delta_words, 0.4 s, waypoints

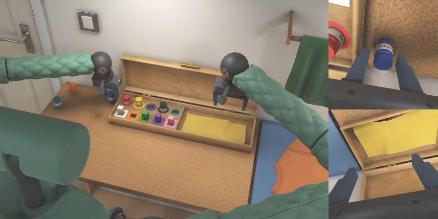R 235 878 1007, 8 97 25, -96 0 29, 90. L -233 1036 1255, 7 97 25, -96 0 29, 44. Base. Camera 1882, 0 67 74, 100 0 0

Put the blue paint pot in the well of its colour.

R right 0 L down 2 ccw 1 B500500500
